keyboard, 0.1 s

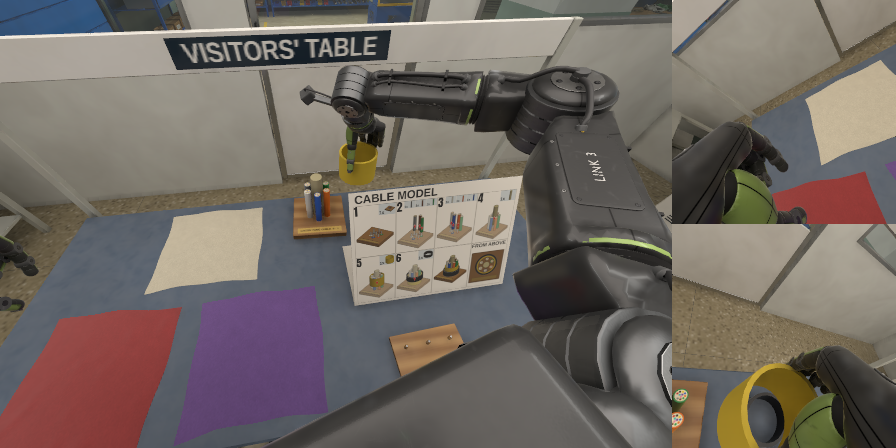R 59 377 549, 1 100 -1, 40 1 92, 96, tips 14 -11 123, 21 106 124, 4 101 125, -12 96 122, -28 97 106. L -438 317 153, 1 100 -1, 39 -1 -92, 25, tips 15 -19 124, 15 -74 126, 7 -43 74, -10 -41 66, -21 -39 60. Base. Head -22 50. Camera 1437, 0 77 64, 100 0 0

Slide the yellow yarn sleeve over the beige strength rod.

R> x11 L> a1 B 5 21 -0.3
